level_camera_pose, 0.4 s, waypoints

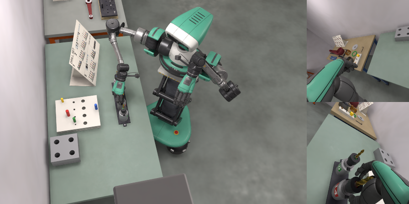R -92 1692 1066, -1 100 0, -22 0 -97, 51, tips 15 14 124, 23 80 126, 6 79 125, -10 40 66, -22 39 60. L 245 1294 846, 0 100 0, 47 0 88, 96, tips 15 12 123, 21 -106 124, 4 -106 125, -13 -107 122, -28 -104 102. Base. Camera 1834, 7 85 52, 100 -8 0
R477923517499600500478500403051t500500500i500500500m500500500r500500500l500500500 L561824461500600500547500588096t500500500i500500500m500500500r500500500l500500500 B500500500

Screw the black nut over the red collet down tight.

R477923517500600500477500403033t500509501i500489500m500491500r500500499l500501499
